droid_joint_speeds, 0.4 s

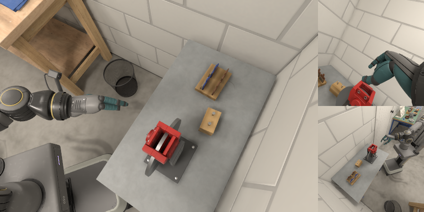R joints 30 -8 54 110 104 -38 -66, 539 109 408, 64 0 -77, 66 -50 55, 17, tips 12 18 105, 13 60 106, 5 36 62. Torso joints 515. Base. Camera 617 -97 846, 3 35 -94, 94 -32 -9

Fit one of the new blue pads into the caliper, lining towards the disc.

[0.00, 0.00, 0.00, 0.00, 0.00, 0.00, 0.00, 0.79, 0.000, 0.000, 0.000, 0.000, 0.000, 0.000, 0.000, 0.000, 0.000, 0.000, 0.019, 0.294, -0.488]
